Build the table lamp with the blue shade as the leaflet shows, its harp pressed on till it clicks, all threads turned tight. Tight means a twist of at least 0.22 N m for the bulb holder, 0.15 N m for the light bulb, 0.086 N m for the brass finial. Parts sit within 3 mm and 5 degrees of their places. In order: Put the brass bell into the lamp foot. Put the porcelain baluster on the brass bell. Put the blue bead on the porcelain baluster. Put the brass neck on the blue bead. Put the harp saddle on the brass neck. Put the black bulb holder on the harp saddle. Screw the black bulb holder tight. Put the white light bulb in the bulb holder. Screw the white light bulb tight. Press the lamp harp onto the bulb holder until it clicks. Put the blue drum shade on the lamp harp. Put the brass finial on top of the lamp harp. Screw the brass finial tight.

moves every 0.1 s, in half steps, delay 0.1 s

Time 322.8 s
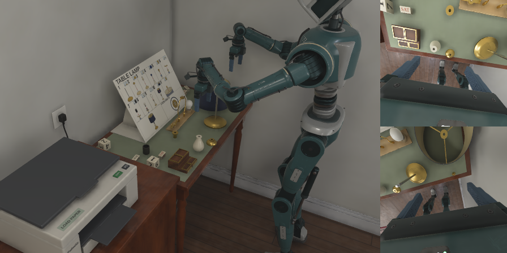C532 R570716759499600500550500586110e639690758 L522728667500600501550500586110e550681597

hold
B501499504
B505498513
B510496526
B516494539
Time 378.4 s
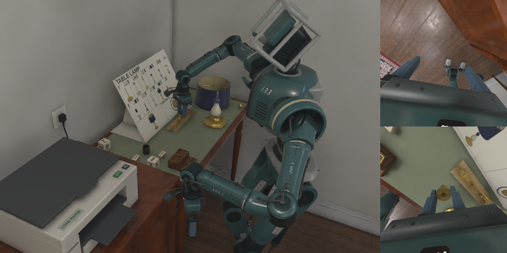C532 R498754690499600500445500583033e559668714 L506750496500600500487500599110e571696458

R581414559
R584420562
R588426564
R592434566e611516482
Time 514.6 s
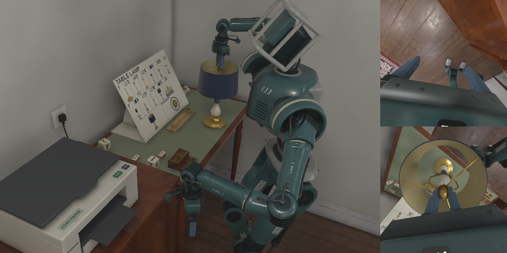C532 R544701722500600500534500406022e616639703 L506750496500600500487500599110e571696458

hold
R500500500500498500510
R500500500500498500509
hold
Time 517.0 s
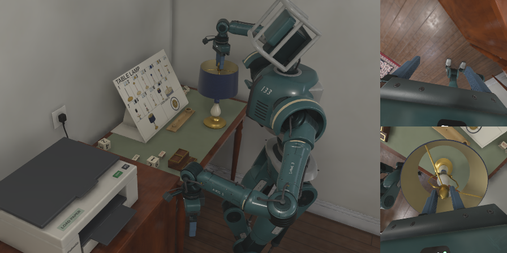C532 R544701722500600500447500585031e616655707 L506750496500600500487500599110e571696458

R500500500500382500500
R500500500502382499500e495514504
R500500500502384499500
R500500500500384500500
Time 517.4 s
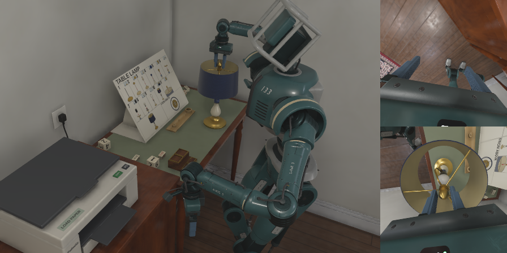C532 R544701722500600500404500527031e616657707 L506750496500600500487500599110e571696458

R500500500499384498500e500516503
R500500500499392498487
R500500500500430500500
R500500500500472500500
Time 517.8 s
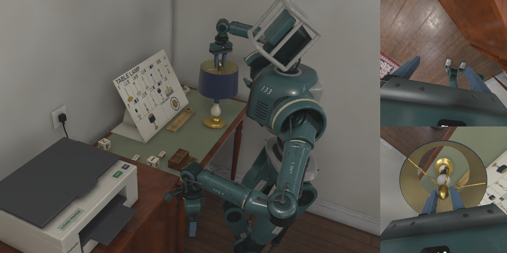C532 R544701722500600500415500448027e616660708 L506750496500600500487500599110e571696458

hold
R500500500500508500500
R500500500500548500495
R500500500501590502500
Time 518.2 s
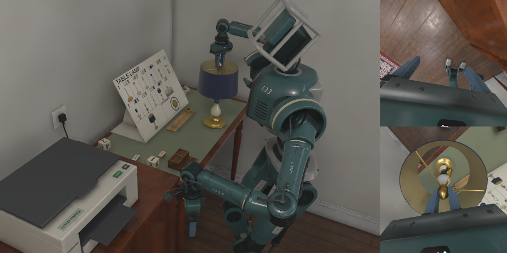C532 R544701722500600500421500439022e616660708 L506750496500600500487500599110e571696458

R500500500501612502500e503492498
R500500500500616500500
R500500500500616500500
R500500500500616500500e503490498
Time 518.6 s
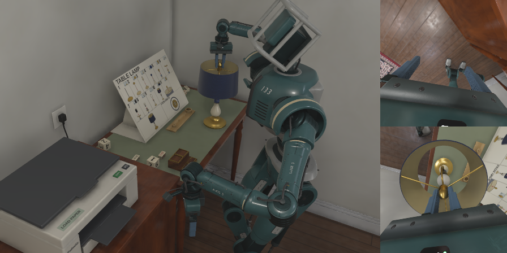C532 R544701722500600500402500518022e616657707 L506750496500600500487500599110e571696458

R500500500501616502500
R500500500500616500500
R500500500500616500500e499488498
R500500500501618502500
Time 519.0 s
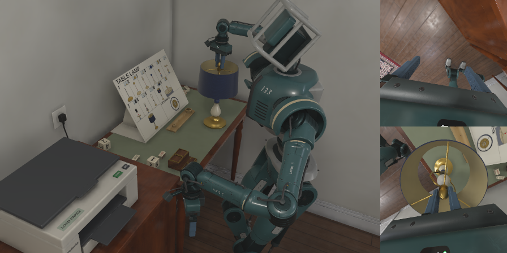C532 R544701722500600500439500579022e616655707 L506750496500600500487500599110e571696458

R500500500501618502500
R500500500500616500500e500486497
R500500500500616500500
R500500500500616500500
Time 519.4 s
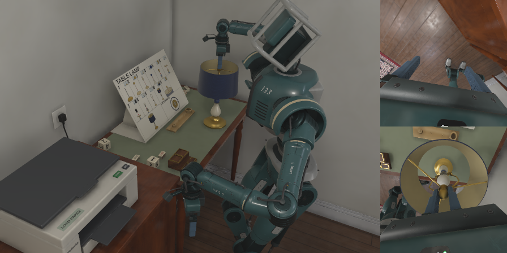C532 R544701722500600500528500596022e617652706 L506750496500600500487500599110e571696458

R500500500500616500500e500486497
R500500500502618499500
R500500500502618499500
R500500500500616500500
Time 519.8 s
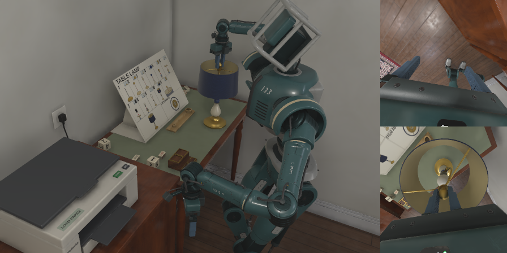C532 R544701722500600500591500542022e616648705 L506750496500600500487500599110e571696458

R500500500500616500500e499484496
R500500500500616500500
R500500500501616502500
R500500500503616500500
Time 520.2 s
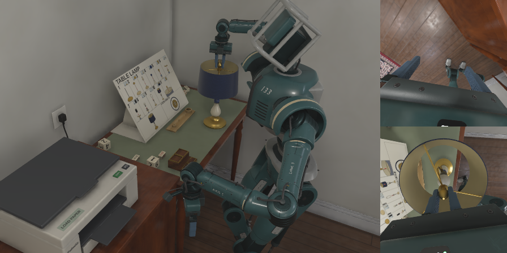C532 R544701722500600499596500471022e616645705 L506750496500600500487500599110e571696458

R500500500502618499500e496480495
R500500500500610500500
R500500500500570500500
hold
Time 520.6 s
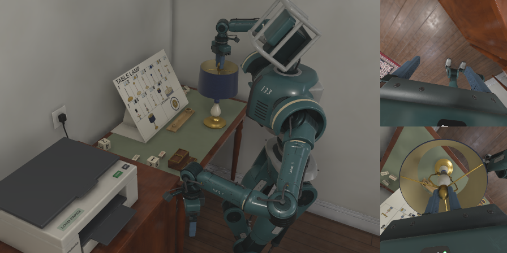C532 R544701722500600500543500410022e616640703 L506750496500600500487500599110e571696458

R500500500500504500500
hold
R500500500500500500510
R500500500500500500509
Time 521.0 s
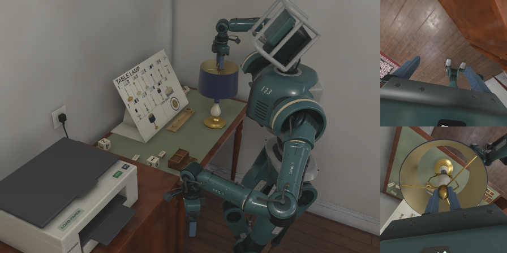C532 R544701722500600500532500405022e615639703 L506750496500600500487500599110e571696458

hold
hold
R500500500500492500500
R500500500500454500500
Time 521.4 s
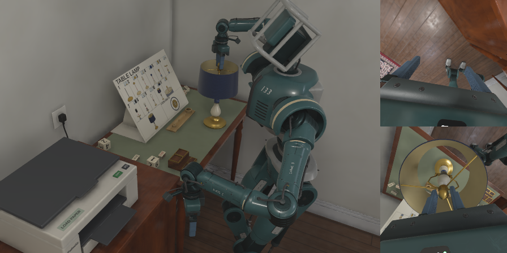C532 R544701722500600500534500406031e616639703 L506750496500600500487500599110e571696458

R500500500500410500500
R500500500500388500500
R500500500500384500500e503528508
R500500500500384500500
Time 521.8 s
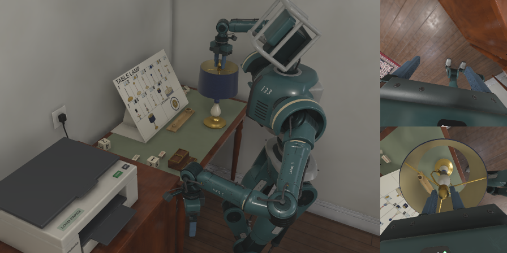C532 R544701722500600500588500452031e616644704 L506750496500600500487500599110e571696458

R499502498499384498500
R500502500499384498500
R500500500500382500500e498524507
R500498500500382500500
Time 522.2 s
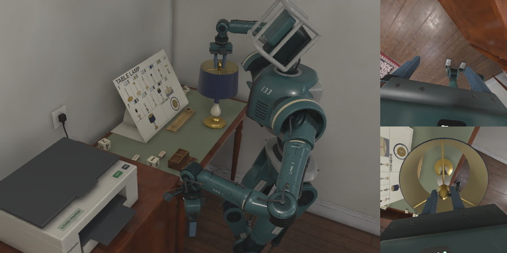C532 R544701722500600500597500523031e616647705 L506750496500600500487500599110e571696458

R500500500500384500500
R500500500499384498500
R500500500499384498500e499520506
R500500500500384500500
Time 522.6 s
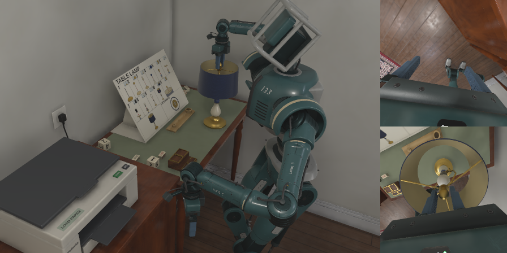C532 R544701722500600500547500588031e617650706 L506750496500600500487500599110e571696458

R500500500500384500500
R500500500500382500500e500516503
R500500500500382500500
R500500500500384500500
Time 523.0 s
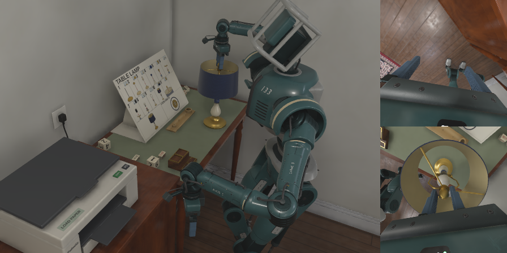C532 R544701722500600500465500594031e616654707 L506750496500600500487500599110e571696458

R500500500502384499500e500514503
R500500500502384499500
R500500500500384500500
R500500500499384498500e495514504
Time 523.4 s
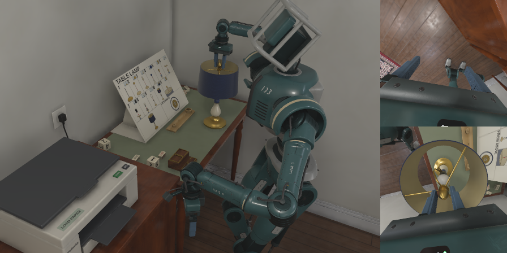C532 R544701722500600500407500537031e616657707 L506750496500600500487500599110e571696458

R500500500499384498500
R500500500500382500500
R500500500500390500487
R500500500500430500500
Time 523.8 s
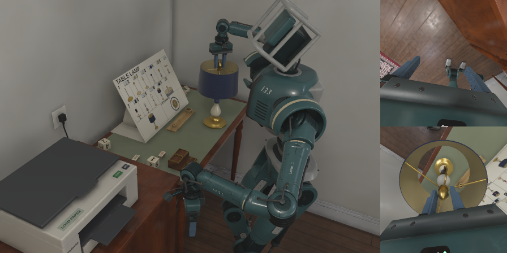C532 R544701722500600500415500447031e616659708 L506750496500600500487500599110e571696458

hold
R500500500500496500500
R500500500500508500500e498506501
R500500500500546500495e498506501
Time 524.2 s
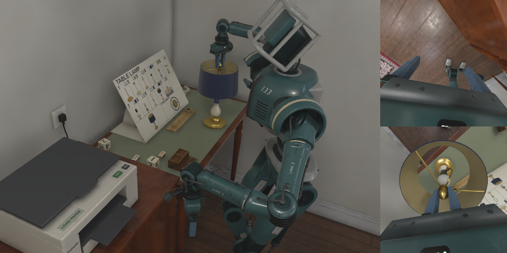C532 R544701722500600500421500439022e616660708 L506750496500600500487500599110e571696458

R500500500500590500500
R500500500501612502500
R500500500501616502500
R498500501500616500500e502490499
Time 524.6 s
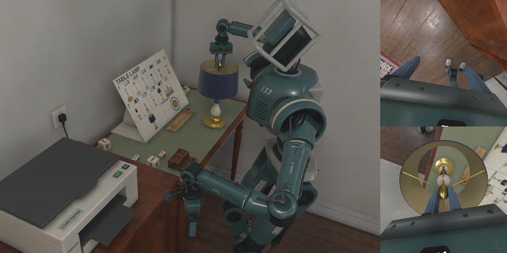C532 R544701722500600500400500506022e616658707 L506750496500600500487500599110e571696458

R498500501500616500500
R500500500500618500500
R500500500501618502500e505490496
R500500500501616502500
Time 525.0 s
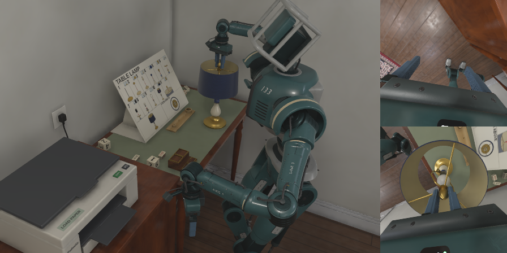C532 R544701722500600500431500572022e616656707 L506750496500600500487500599110e571696458

R500500500500616500500
R500500500500616500500e500486497
R500500500500616500500
R500500500500616500500
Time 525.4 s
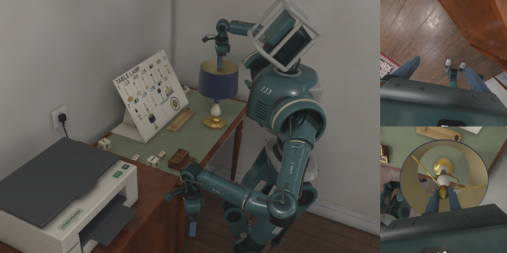C532 R544701722500600500518500598022e616653706 L506750496500600500487500599110e571696458

R500500500500616500500e500486497
R500500500500618500500
R500500500502618499500
R500500500502616499500e500484497
